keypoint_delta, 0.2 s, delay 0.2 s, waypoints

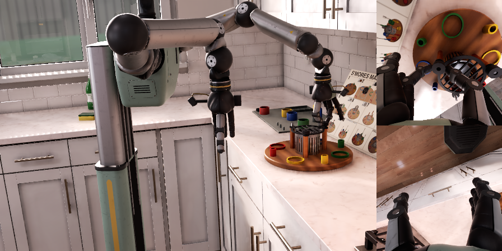R 75 381 1256, 0 100 0, 15 0 99, 126, tips 0 -75 145, 23 74 147, 0 74 147, -23 74 147. L 473 443 1609, 4 100 2, -76 4 -65, 22, tips 0 20 144, 23 -82 143, 0 -20 147, -23 -81 144. Base. Camera 573, -2 26 97, 100 7 0

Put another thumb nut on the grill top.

R500500500500500500500500500t500500500i500500500m500500500r500500500 L501500501530498480466501519t500502500i500502500m500498500r500500500 B500500500
